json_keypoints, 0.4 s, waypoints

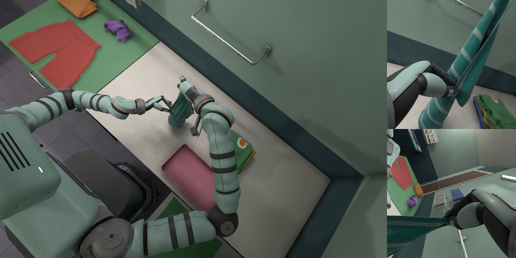R 554 -64 417, 46 47 -75, -7 86 50, 0, tips 8 37 104, 17 34 102, 3 43 106. L 514 -42 229, 26 -89 -38, -96 -28 0, 0, tips 10 -37 105, 18 -41 105, 4 -42 105. Base. Camera 266 -272 1037, 29 13 -95, 65 -75 10
{"right": {"points": [498.1, -121.2, 507.1, 554.4, -73.0, 412.2, 553.0, -55.8, 422.2], "thumb": [8.1, 37.5, 103.6], "index": [17.1, 34.0, 102.3], "middle": [3.4, 42.7, 106.2]}, "left": {"points": [483.7, 64.9, 274.4, 504.8, -44.7, 229.4, 524.0, -39.2, 229.4], "thumb": [10.1, -37.4, 104.6], "index": [18.5, -41.0, 105.2], "middle": [3.6, -42.4, 105.5]}, "base": [0.0, 0.0, 0.000]}

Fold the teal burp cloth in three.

{"right": {"points": [498.2, -120.3, 510.1, 554.5, -73.3, 414.6, 553.4, -56.0, 424.6], "thumb": [17.8, 71.4, 82.6], "index": [14.0, 15.7, 89.6], "middle": [4.3, 28.2, 97.2]}, "left": {"points": [485.6, 67.9, 276.6, 505.8, -41.1, 229.4, 525.1, -35.7, 229.6], "thumb": [18.0, -73.8, 81.7], "index": [14.4, -17.1, 91.2], "middle": [4.2, -28.9, 97.9]}}
